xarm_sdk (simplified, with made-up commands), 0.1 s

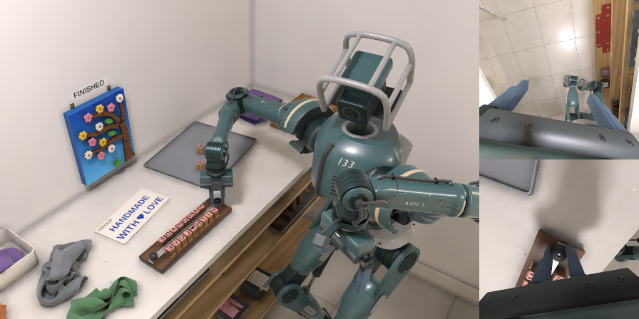R 344 -311 843, 0 0 -100, -90 44 -1, 25. L 369 348 1164, 0 0 -100, 0 -100 0, 110. Base. Camera 866 832 1927, -38 -71 -59, -88 48 -1
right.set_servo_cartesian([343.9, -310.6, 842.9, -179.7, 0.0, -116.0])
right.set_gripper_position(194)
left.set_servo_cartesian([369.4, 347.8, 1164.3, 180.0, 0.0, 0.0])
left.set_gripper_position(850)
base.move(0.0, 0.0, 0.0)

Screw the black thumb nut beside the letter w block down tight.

right.set_servo_cartesian([343.3, -310.0, 843.0, -179.7, 0.0, -115.9])
right.set_gripper_position(310)
left.set_servo_cartesian([369.2, 347.9, 1164.4, 179.9, 0.0, 0.0])
base.move(-0.2, 0.0, 0.0)
